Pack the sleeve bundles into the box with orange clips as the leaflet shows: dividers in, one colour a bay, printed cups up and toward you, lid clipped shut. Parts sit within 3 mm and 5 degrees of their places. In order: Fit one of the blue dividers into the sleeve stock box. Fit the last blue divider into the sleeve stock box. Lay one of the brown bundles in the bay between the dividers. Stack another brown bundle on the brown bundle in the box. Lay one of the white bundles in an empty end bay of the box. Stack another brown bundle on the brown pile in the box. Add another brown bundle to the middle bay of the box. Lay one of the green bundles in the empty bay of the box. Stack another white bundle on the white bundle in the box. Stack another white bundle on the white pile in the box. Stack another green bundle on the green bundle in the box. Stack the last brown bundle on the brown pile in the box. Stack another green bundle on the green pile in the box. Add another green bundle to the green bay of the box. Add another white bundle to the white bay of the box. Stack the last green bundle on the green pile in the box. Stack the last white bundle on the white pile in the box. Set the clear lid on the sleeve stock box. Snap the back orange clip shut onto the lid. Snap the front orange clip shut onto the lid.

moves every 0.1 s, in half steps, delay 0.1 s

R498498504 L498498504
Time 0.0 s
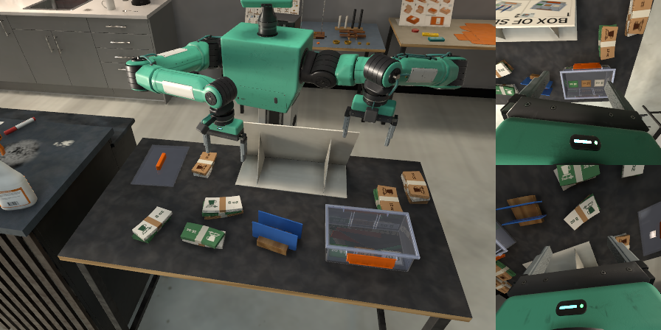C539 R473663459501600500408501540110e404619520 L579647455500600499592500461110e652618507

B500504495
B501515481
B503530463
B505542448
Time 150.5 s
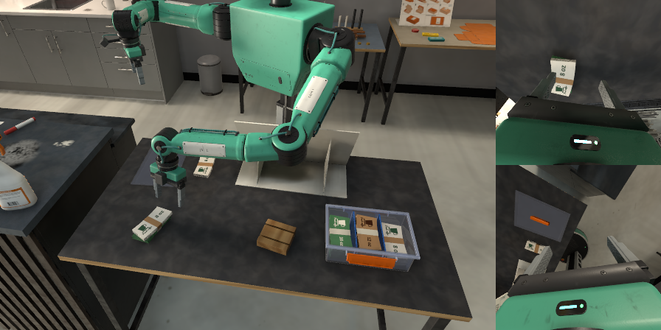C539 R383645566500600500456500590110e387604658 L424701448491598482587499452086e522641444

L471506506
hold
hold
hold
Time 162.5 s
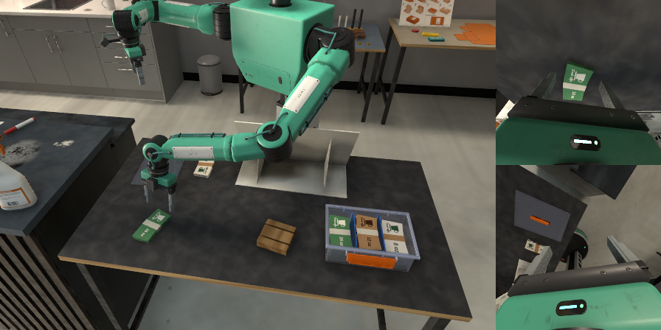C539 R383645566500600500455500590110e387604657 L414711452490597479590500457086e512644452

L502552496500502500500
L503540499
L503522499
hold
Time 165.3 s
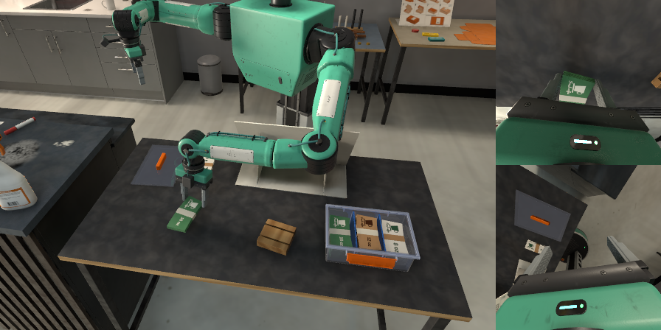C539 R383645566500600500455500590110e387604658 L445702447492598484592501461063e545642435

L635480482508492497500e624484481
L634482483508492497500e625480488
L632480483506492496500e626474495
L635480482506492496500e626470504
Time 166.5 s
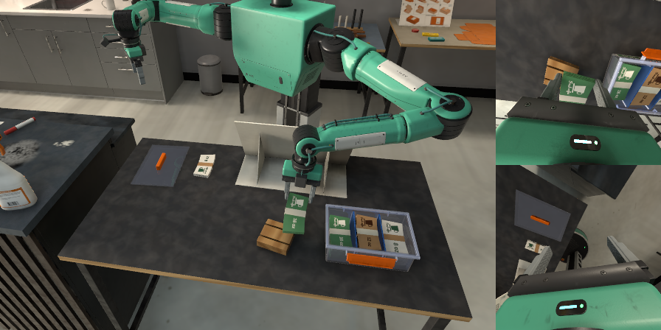C539 R383644566500600500456500590110e387604657 L530689435497600497597503477063e626618445

L623490483507492499500
L611498486505492498500
L579512491
L545522494503498499500
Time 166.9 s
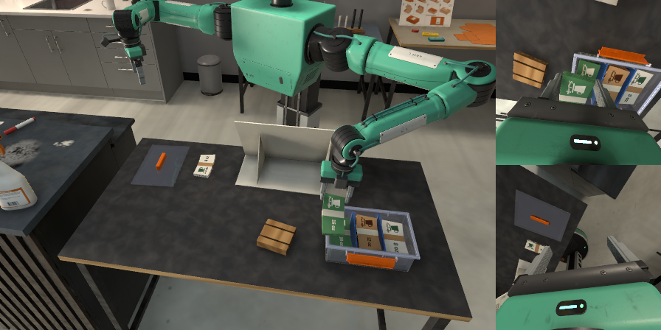C539 R383644566500600500456500590110e387604657 L559686431498600501598503483063e644604461

L519518498
hold
hold
hold
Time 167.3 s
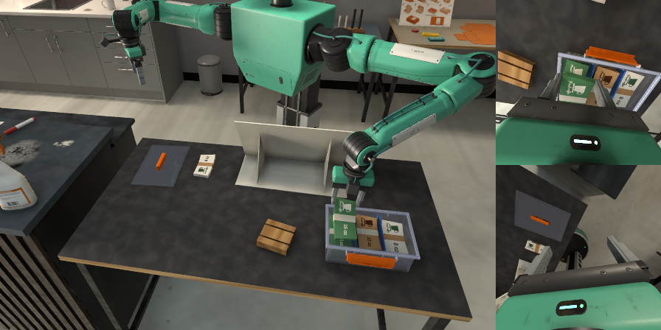C539 R383645566500600500456500590110e386604657 L565690430498600503599502484063e646601463

hold
hold
hold
L499500502
hold
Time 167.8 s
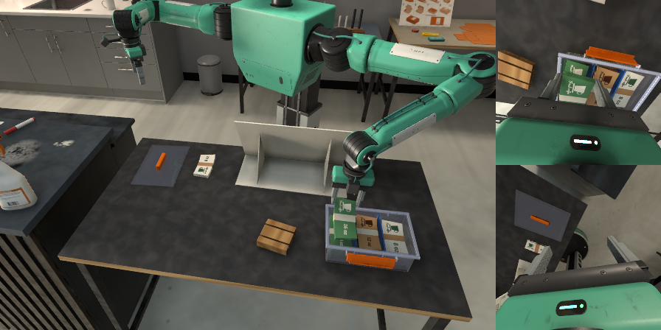C539 R383644566500600500455500590110e387604657 L565689430498600503599502484063e646601463

hold
L501498503
hold
L499508502
L499524502
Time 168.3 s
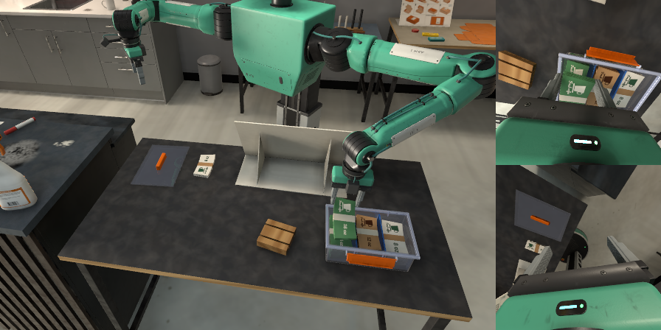C539 R383644566500600500455500590110e387604657 L565690430498600503599502484063e646601463

L499536502
L499540502
L499534502498500499500
L501524503
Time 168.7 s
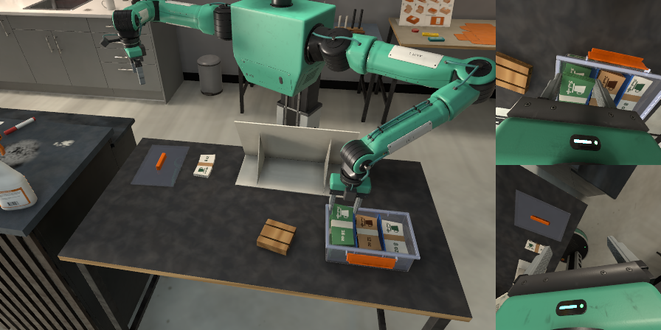C539 R383644566500600500456500590110e387604657 L564698430498600503599502484063e645604461

L502512501
hold
hold
hold
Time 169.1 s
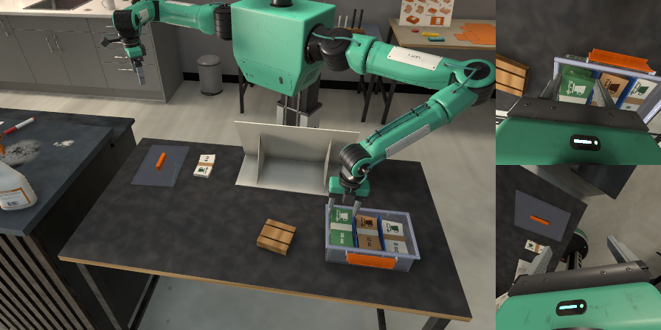C539 R383644566500600500455500590110e387604657 L564700430498600502599502483063e644605460

L501500503503500499523
hold
hold
L502498501
hold
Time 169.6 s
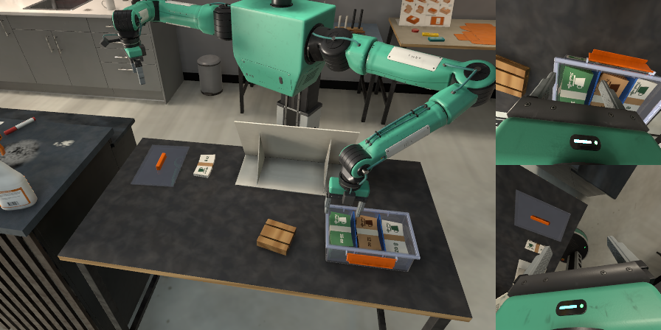C539 R383644566500600500455500590110e387604657 L564701430499600503599502484086e643605460

hold
hold
L498472504
L489448506497506501500
L452444517496532500500
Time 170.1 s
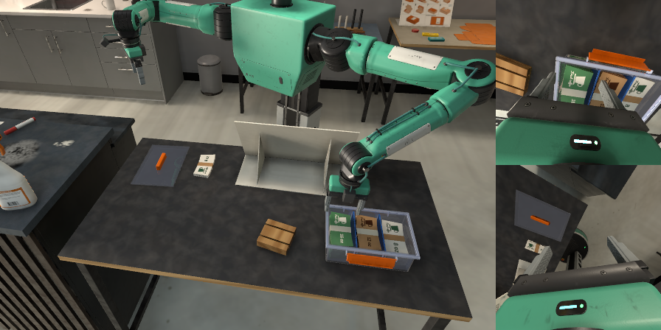C539 R383644566500600500455500590110e387604657 L564697430499600503599502483086e644605460

L413454530496558500500
L387478538495572502500
L377504540496578505500e418562430
L377516546496580505500e404564431
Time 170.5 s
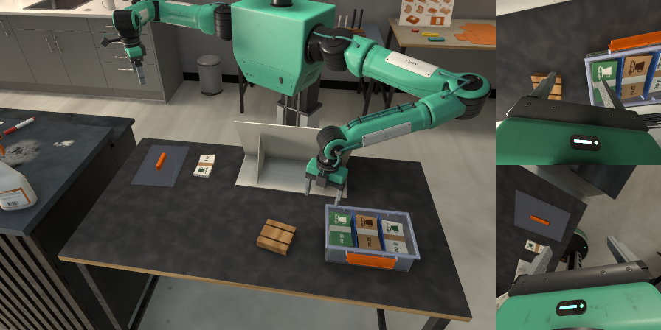C539 R383644566500600500456500590110e387604657 L544690437498600500582501443086e637611453

L380518549496580505500
L382520557497580507500
L386520559497580507500
L387520562497580507500
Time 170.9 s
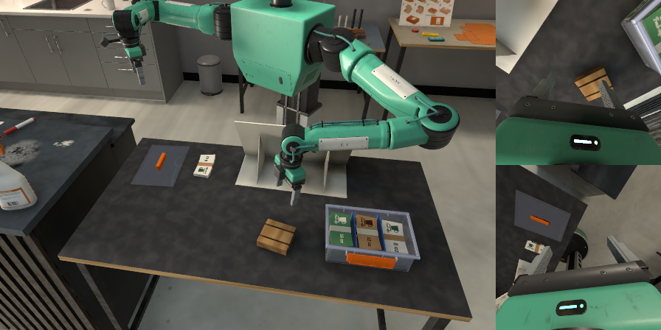C539 R383645566500600500455500590110e387604657 L518694447494600499535501406086e616625440

L389520567498580508500e382544469
L392520571501580507500
L394520574501580507500
L397520578503580508500
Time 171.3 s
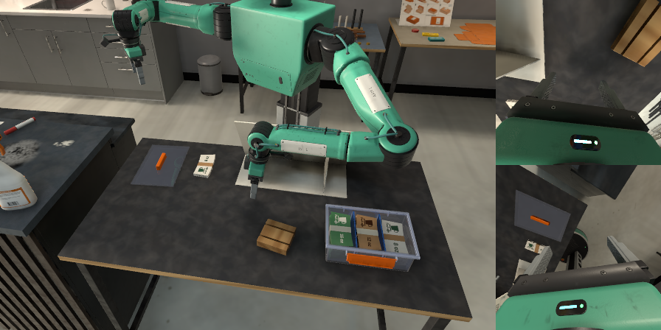C539 R383645566500600500455500590110e387604657 L493699461490599504476501403086e591635432

L400520581503580508500
L403518585504580506500e373520507
L405518585504580506500
L406518586506580505500
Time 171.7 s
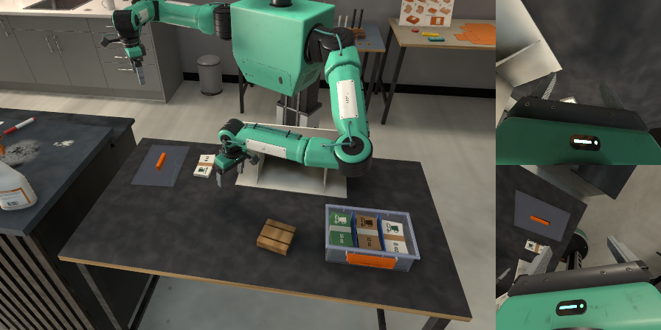C539 R383644566500600500455500590110e387604657 L471703479491599512425501434086e563642432

L410520588506580505500
L414518588506578505500
L421516582505572503500
L442512563504554502500
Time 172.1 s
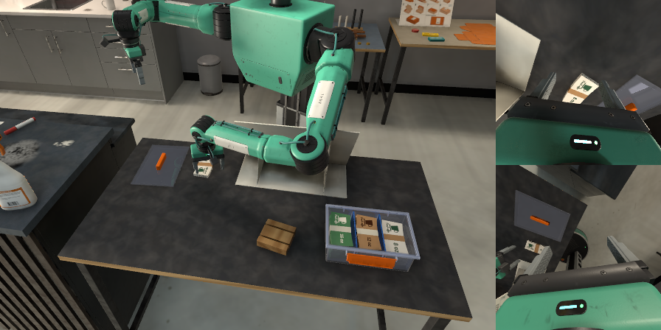C539 R383645566500600500456500590110e387604657 L451708498498598520401501487086e536645439

L463508542504536502500
L486502520504518502500
L499500506
L503498499499500502500
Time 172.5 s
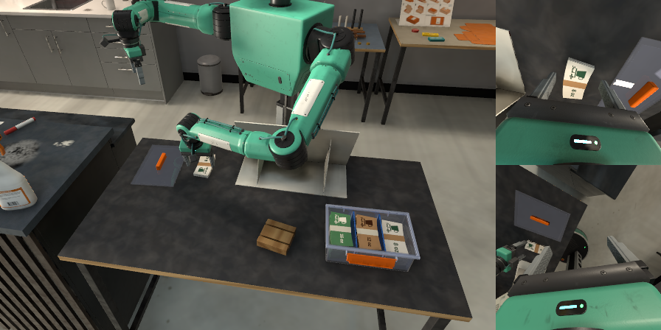C539 R383645566500600500455500590110e387604657 L443710506503597523401500510086e522647446

L503498499
L503502499e496496500
L500526496500502500500e496504505
L497548492500504500500
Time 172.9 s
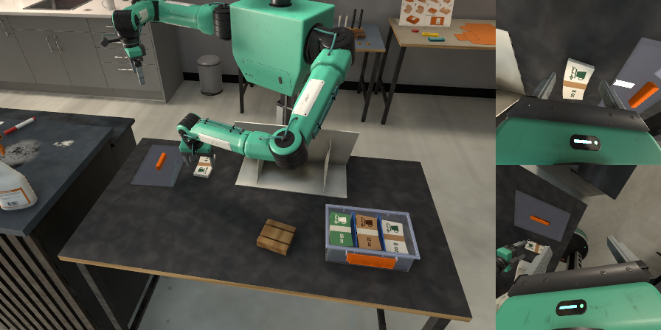C539 R383645566500600500455500590110e387604657 L443711506502597522401500511086e522646446

L499552493500504500500
L502542496
L503522499
hold
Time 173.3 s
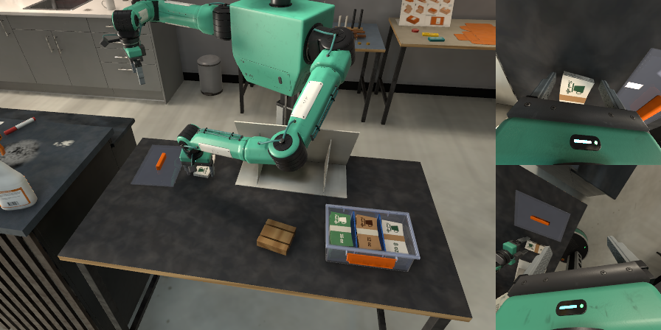C539 R383645566500600500456500590110e387604657 L442720504503597522401500513086e522650449

hold
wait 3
L505498498
hold
hold
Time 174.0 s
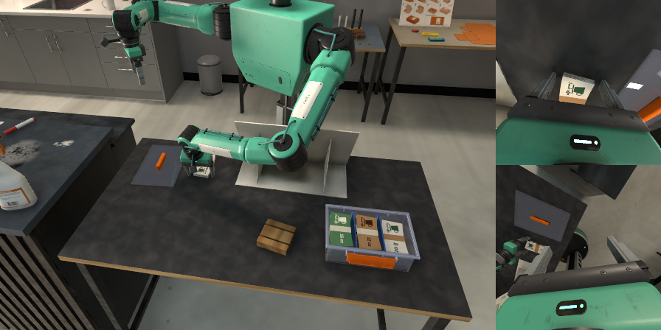C539 R383645566500600500455500590110e387604657 L442721504503597522401500513086e522650449

L502498501
hold
L502498501500500500470
hold
hold
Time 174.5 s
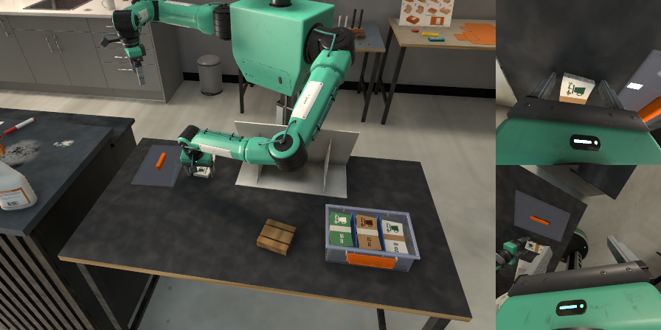C539 R383645566500600500455500590110e387604657 L443721504503597522401500513086e522650449

hold
L503486499
L504462500
L511432492500496500500
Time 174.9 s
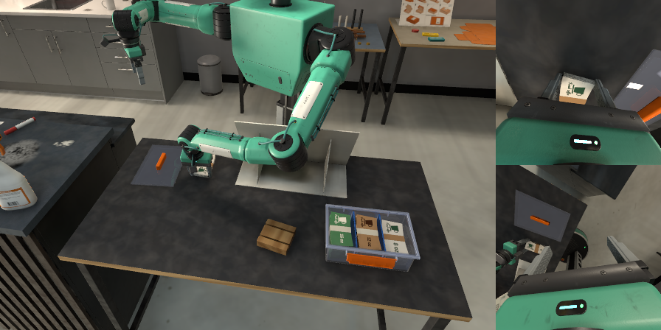C539 R383645566500600500455500590110e387604657 L443721504503597522401500513063e522650448

L523404480500488500500
L540398457497474501500
L561412436496460498500e575454445
L577438417496448498500e599462445
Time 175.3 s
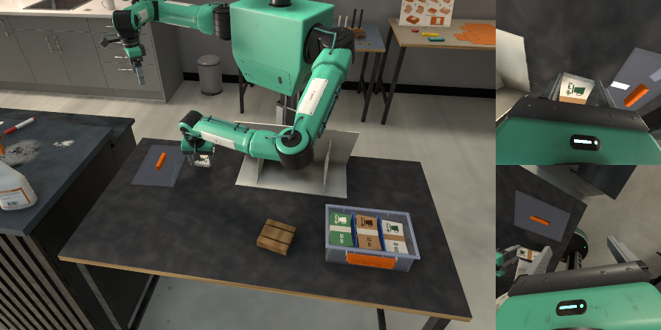C539 R383645566500600500455500590110e387604657 L447702499500598521400500503063e528642441

L585460405496442498500e618474452
L592478404495438496500e623482463
L594482403495436496500e626480473
L597484406495436496500e628476481
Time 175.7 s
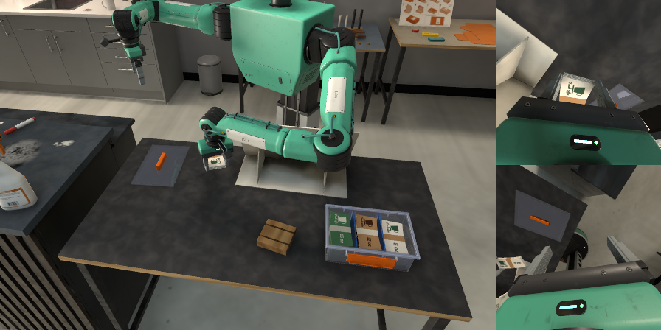C539 R383645566500600500455500590110e387604657 L464692480493598517408500461063e552636431

L601484408495436496500
L603484412496436494500
L604484414496436494500
L606482420498436495500
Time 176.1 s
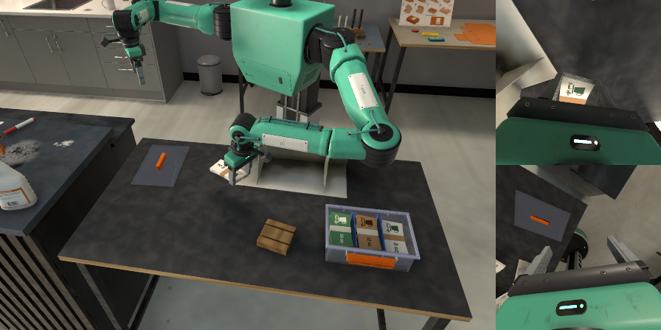C539 R383645566500600500456500590110e387604658 L483690462490599510432501427063e581630429

L611482424498434495500
L615482430499434493500
L617482434499434493500
L620482442501434494500
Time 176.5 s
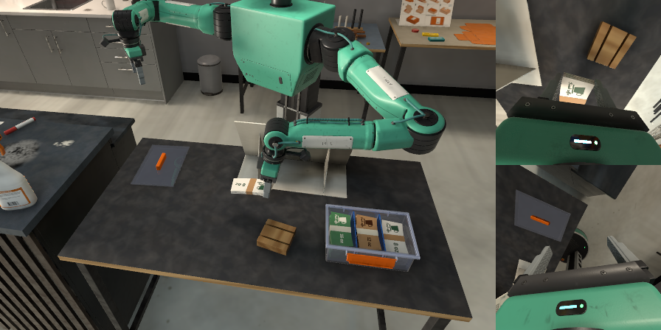C539 R383645566500600500455500590110e387604657 L510686443491600504481502402063e607623435

L624482448501434494500
L627484456503436493500
L630482464503436495500
L632482474503436495500
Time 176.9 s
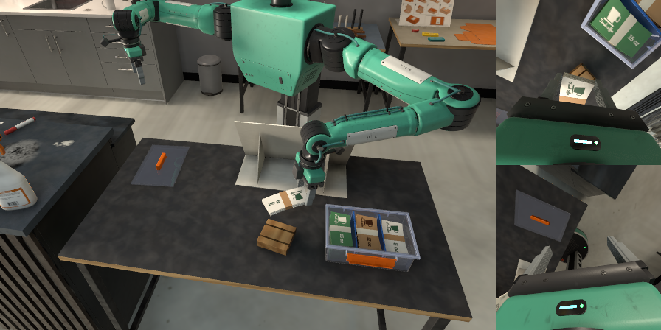C539 R383644566500600500455500590110e387604657 L537682432494600501530503405063e630613447

L634484483503436495500
L634484488504438495500e571448584
L633484490506438496500e566454591
L633486490506438496500
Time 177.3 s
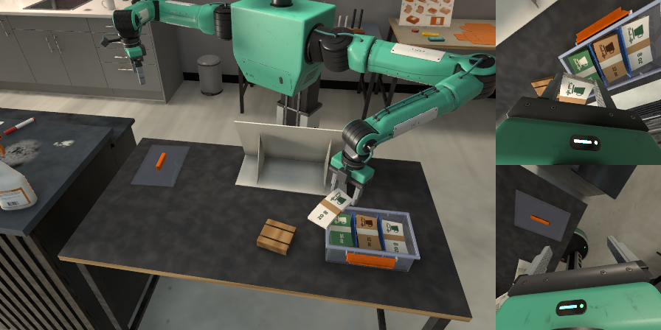C539 R383644566500600500456500590110e387604657 L565679427497600502570503429063e648601466

L634490492506438496500
L623508492505442498500
L607540493504450497500e519480544
L578556495503464499500
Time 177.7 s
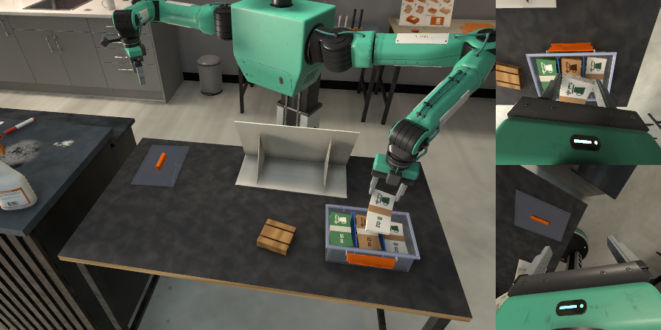C539 R383644566500600500455500590110e386604657 L591677425497600505593504463063e658591484

L539554496501482498500
L513536500501494498500
L501514503
hold
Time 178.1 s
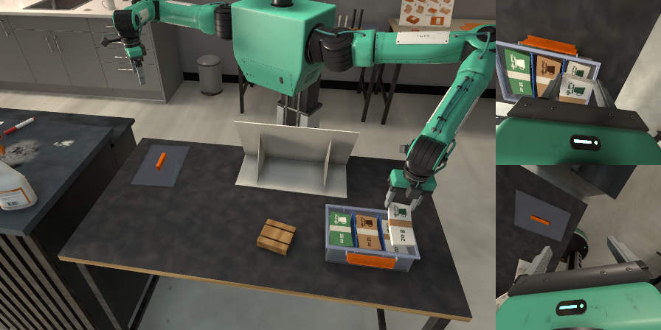C539 R383644566500600500456500590110e386604657 L605688424497600506599504485063e658591485

L500498504
hold
L500508500
L500524500499502502500
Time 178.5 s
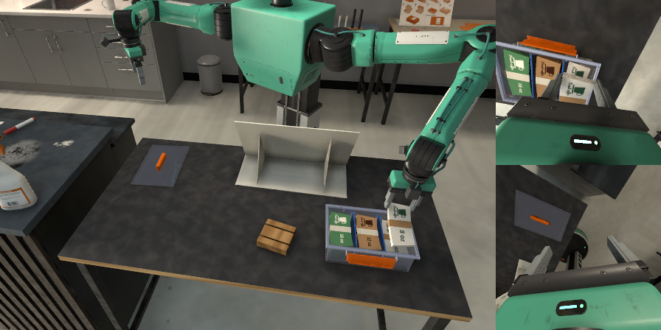C539 R383644566500600500455500590110e387604657 L605689424497600506599504485063e658591485

L500536500
L502538501498500499500
L501532503
L501522503
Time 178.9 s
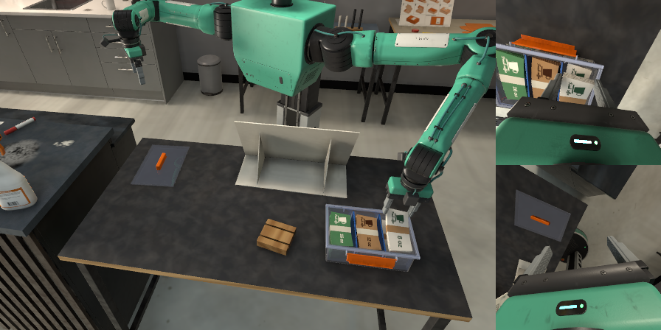C539 R383644566500600500455500590110e386604657 L604696424497600506599504484063e657592482

L501512503
hold
hold
hold
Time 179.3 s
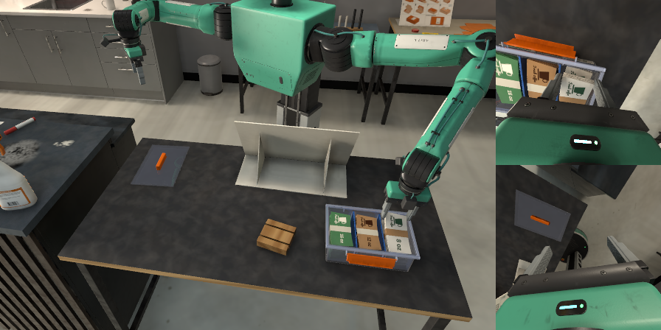C539 R383644566500600500456500590110e387604657 L604699424497600505599504484063e656593480

hold
hold
L500500504
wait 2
L501500503502500501500
hold
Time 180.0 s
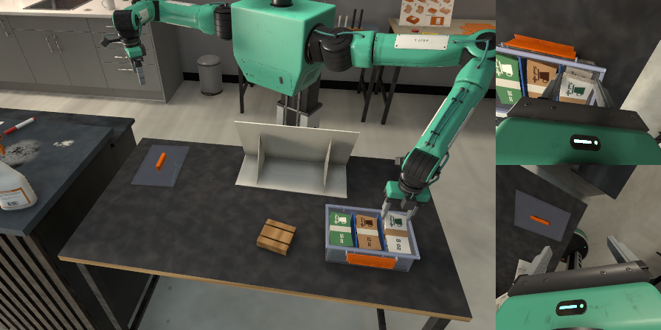C539 R383644566500600500455500590110e387604657 L604699424497600505599504484063e656592480

L499498502500500500524
hold
hold
hold
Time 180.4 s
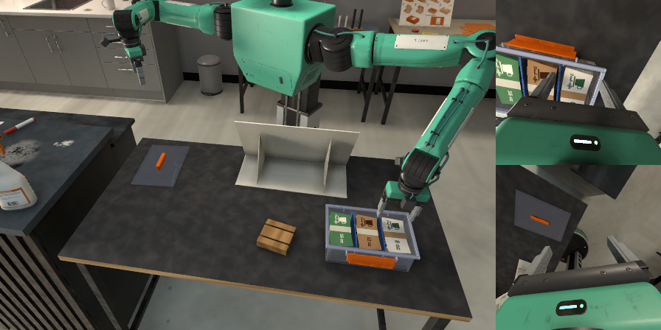C539 R383644566500600500455500590110e387604657 L604699424497600505599504484087e656593480

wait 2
L501482503
L501466503
L501460503
L501466503e507500514
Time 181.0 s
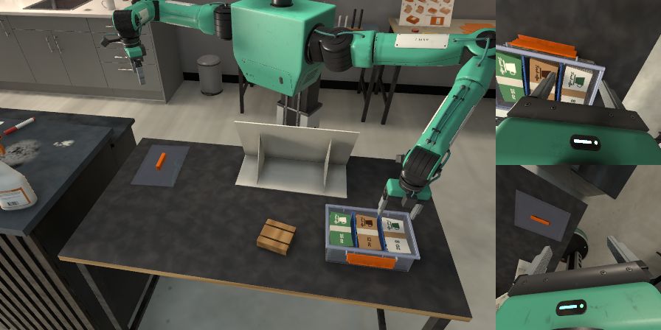C539 R383644566500600500455500590110e387604657 L604696424497600505599504484087e657592482

L502478501
hold
hold
hold
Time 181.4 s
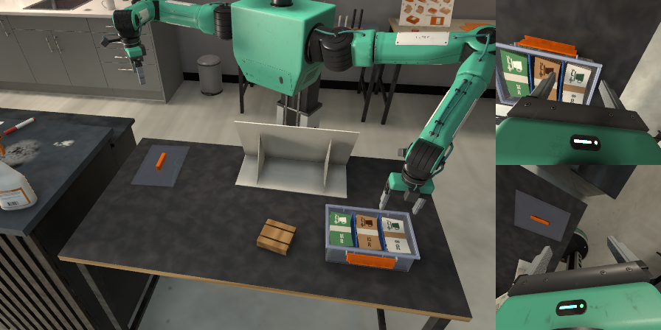C539 R383644566500600500456500590110e387604657 L604691424497600505599504484087e658591484

B501497500
B504487500
B509473500
B513460500
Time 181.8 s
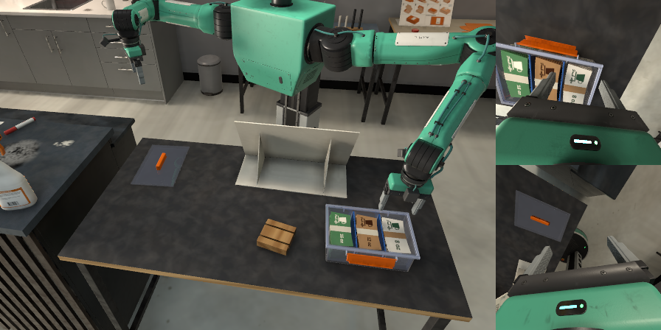C539 R383644566499600500456499590110e384604658 L603692425496600506599504484087e656591485

B516451500
B518445500
B519443500
B518445499
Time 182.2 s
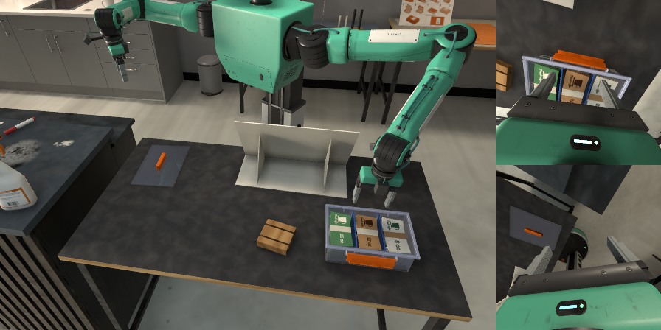C539 R365645574500600500456500590110e365604666 L586691432497600505599504484087e637591493

B516452499
B512462500
B508475500
B504489500
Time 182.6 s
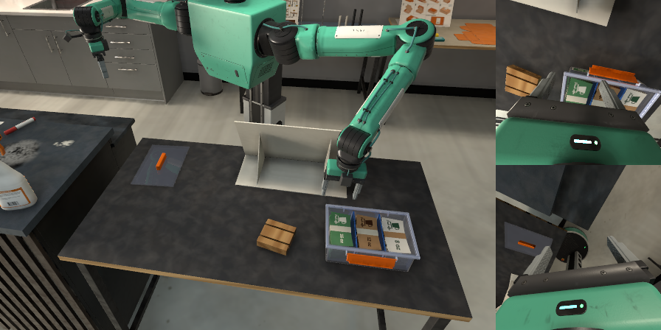C539 R340645584500600500456500590110e345604674 L561691442497600505599503484087e616591501

L508504497
hold
hold
hold
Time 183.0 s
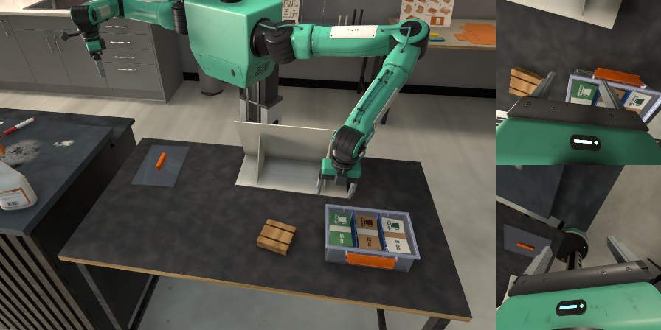C539 R339644584500600500455500590110e342604675 L560692442497600506599504484087e614591502

hold
hold
hold
hold
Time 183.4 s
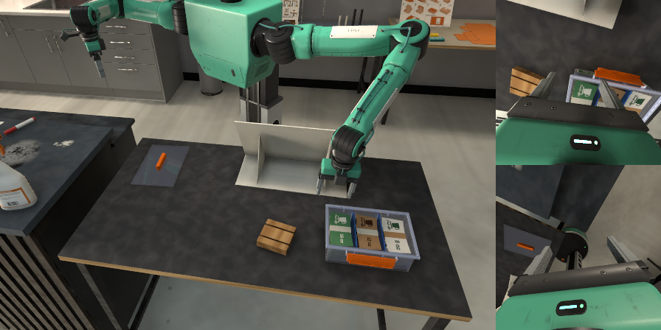C539 R339645584500600500456500590110e342604675 L559691442497600505599504484087e613591502

L502484501
L501464503
L501446503
L499438502
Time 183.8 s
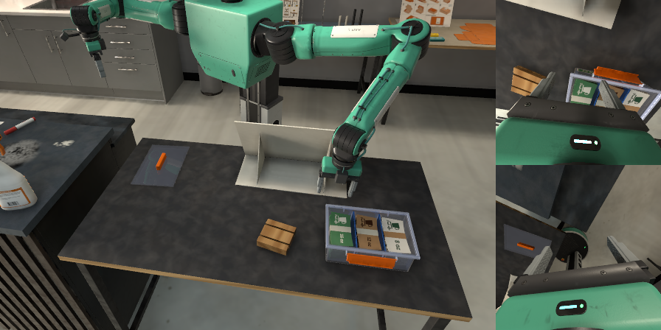C539 R339644584500600500456500590110e342604675 L560688442497600506599504484087e614591503

L499446502
L502462501
L502480501
hold
